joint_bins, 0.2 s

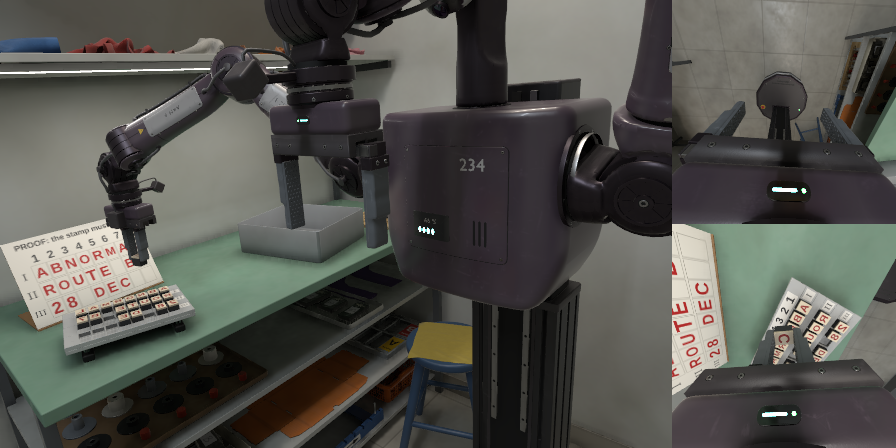R joints -22 133 -41 71 -30 57 -102, 335 -716 152, 0 0 -100, -33 94 0, 26. L joints 166 9 -124 105 -49 68 -172, 375 7 343, 0 0 -100, 0 -100 0, 110. Torso joints 667. Base. Camera 671 333 469, -65 -71 -27, -71 69 -8

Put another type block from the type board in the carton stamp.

126 129 136 130 122 127 139 45 128 128 128 128 128 128 128 255 128 128 128 128
